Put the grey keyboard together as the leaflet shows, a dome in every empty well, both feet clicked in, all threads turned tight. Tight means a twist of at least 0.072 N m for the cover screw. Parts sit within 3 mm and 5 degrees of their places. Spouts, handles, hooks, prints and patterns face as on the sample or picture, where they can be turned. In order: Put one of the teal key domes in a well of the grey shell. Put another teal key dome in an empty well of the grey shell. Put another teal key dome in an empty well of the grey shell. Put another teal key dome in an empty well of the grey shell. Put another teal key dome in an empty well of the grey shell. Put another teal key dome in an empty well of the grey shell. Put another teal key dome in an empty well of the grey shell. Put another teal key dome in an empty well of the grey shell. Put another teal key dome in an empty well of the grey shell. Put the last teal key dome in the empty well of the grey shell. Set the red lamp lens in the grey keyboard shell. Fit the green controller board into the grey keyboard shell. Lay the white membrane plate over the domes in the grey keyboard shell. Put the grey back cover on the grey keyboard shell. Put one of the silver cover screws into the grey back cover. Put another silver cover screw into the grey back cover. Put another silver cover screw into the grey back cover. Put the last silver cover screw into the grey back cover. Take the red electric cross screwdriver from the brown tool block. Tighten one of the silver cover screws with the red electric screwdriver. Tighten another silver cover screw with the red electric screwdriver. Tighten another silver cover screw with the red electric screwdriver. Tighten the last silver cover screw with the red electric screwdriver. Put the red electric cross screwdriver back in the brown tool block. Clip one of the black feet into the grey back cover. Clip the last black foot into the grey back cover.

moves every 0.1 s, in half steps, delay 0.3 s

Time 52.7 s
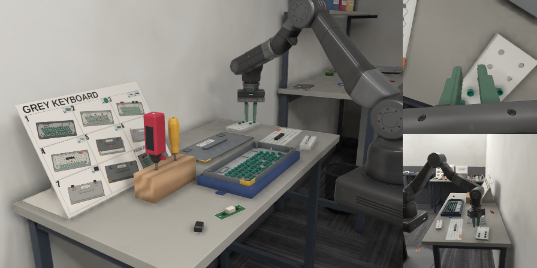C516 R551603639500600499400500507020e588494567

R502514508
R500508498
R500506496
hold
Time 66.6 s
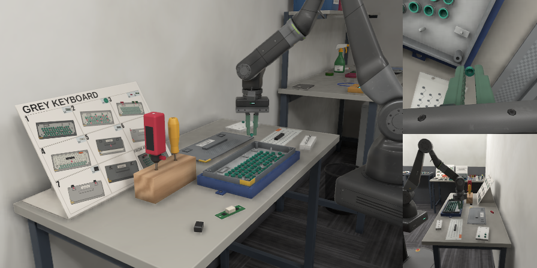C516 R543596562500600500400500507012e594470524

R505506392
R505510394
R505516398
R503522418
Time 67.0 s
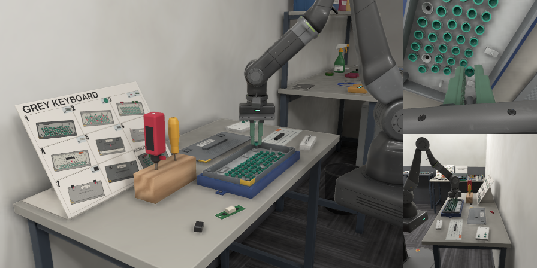C516 R544597539500600500400500507012e597467513

R503526444
R502522472
R502514492
R502510500
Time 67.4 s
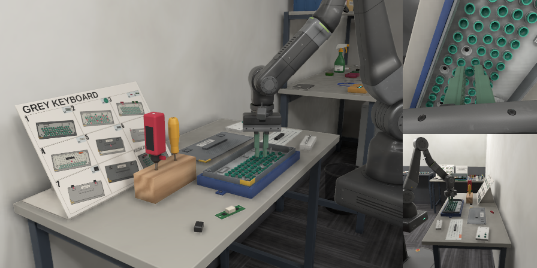C516 R545601518500600501400500507012e597467504

R502508502
hold
hold
hold
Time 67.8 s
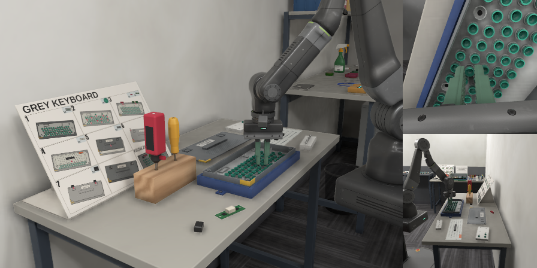C516 R545604514500600500400500507012e594469502

hold
hold
R502500502
hold
hold
R502500502
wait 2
R504498502
R504498502500500500508
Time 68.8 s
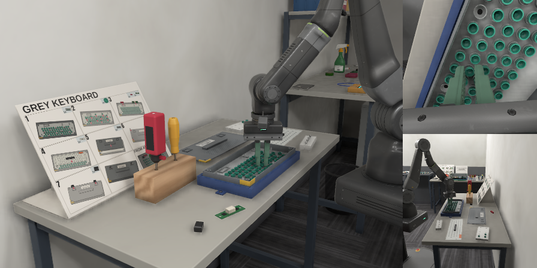C516 R545605515500600500400500507012e594469502

hold
hold
hold
hold
hold
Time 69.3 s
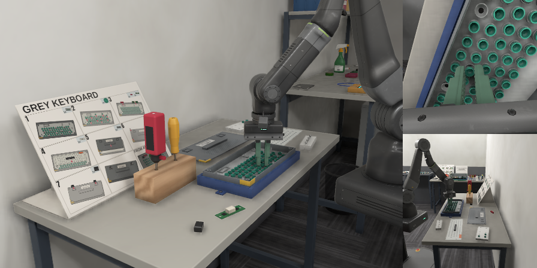C516 R545605515500600500400500507012e594469502

hold
hold
hold
hold
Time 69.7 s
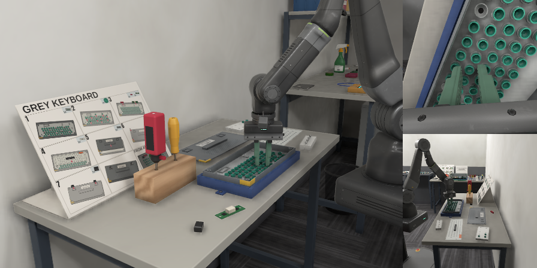C516 R545605515500600500400500507020e594469502

hold
hold
R502492500
R502484506
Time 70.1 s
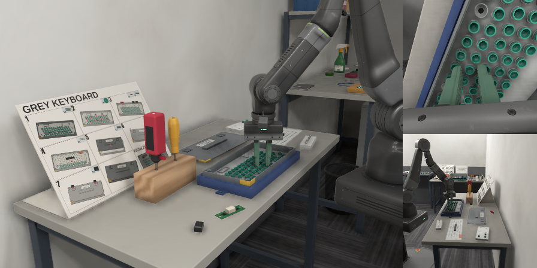C516 R545605515500600500400500507020e594469502

R504478530
R507480558
R509484586
R511490602
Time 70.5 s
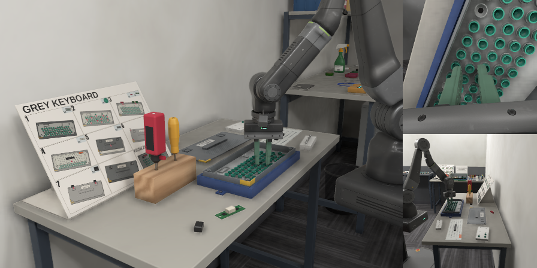C516 R545604515500600500400500507020e595468503

R511494608
R511496610
R511496610
R511496610
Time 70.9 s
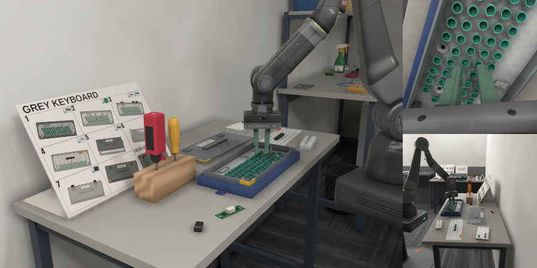C516 R547600532500600499400500507020e597467510

R511496610
R511498610
R511498610
R511500610
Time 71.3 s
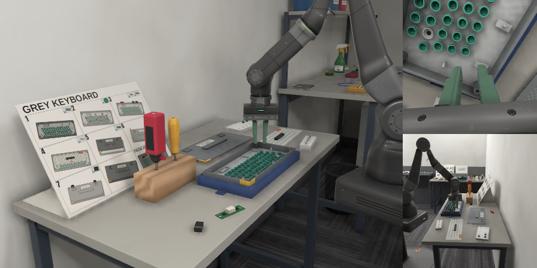C516 R549600555500600499400500507020e596469521

R513500608
R513500608
R511498608
R511500608
